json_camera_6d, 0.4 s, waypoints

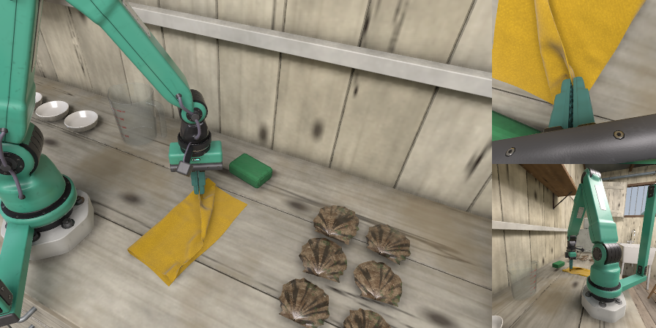R -110 56 805, -2 76 65, -99 5 -9, 2. Camera 607, 3 -76 -65
{"arm": {"position": [-0.110, 0.056, 0.805], "rotation": [0.099, 0.649, -0.754, -0.995, 0.046, -0.091], "gripper": 0.002}}

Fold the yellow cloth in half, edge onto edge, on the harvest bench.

{"arm": {"position": [-0.132, 0.067, 0.815], "rotation": [0.334, 0.619, -0.711, -0.942, 0.200, -0.269], "gripper": 0.000}}
